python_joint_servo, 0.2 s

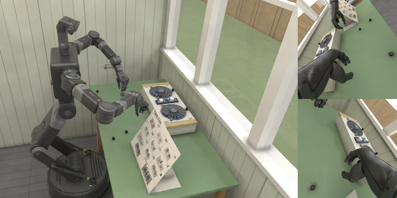R joints 75 64 -90 111 75 -43 6, 447 -214 937, 0 0 -100, 71 70 0, 31, tips 15 24 124, 24 70 125, 6 70 125, -10 40 66, -21 40 59. L joints 94 54 -112 118 86 -35 -5, 388 122 945, 0 0 -100, -37 93 0, 30, tips 15 -24 124, 24 -69 125, 6 -69 125, -10 -40 66, -21 -39 59. Torso joints 350. Base. Camera 18 -1624 2006, 28 79 -54, 96 -29 6
right.servo_j([1.317, 1.109, -1.566, 1.943, 1.312, -0.759, 0.100])
right.gripper.move(0.031)
right.move_thumb(0.015, 0.024, 0.124)
right.move_index(0.024, 0.070, 0.125)
right.move_middle(0.006, 0.070, 0.125)
right.move_ring(-0.010, 0.040, 0.066)
right.move_little(-0.021, 0.040, 0.059)
left.servo_j([1.643, 0.935, -1.957, 2.058, 1.497, -0.615, -0.087])
left.gripper.move(0.030)
left.move_thumb(0.015, -0.024, 0.124)
left.move_index(0.024, -0.069, 0.125)
left.move_middle(0.006, -0.069, 0.125)
left.move_ring(-0.010, -0.040, 0.066)
left.move_little(-0.021, -0.039, 0.059)
torso.move(0.350)
base.move(0.000, 0.000, 0.000)

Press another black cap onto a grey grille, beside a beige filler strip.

right.servo_j([1.214, 1.216, -1.602, 2.055, 1.178, -0.664, 0.156])
right.move_index(0.023, 0.069, 0.125)
left.servo_j([1.593, 0.903, -1.991, 2.131, 1.484, -0.586, -0.210])
left.gripper.move(0.031)
left.move_thumb(0.015, -0.025, 0.123)
left.move_index(0.024, -0.070, 0.125)
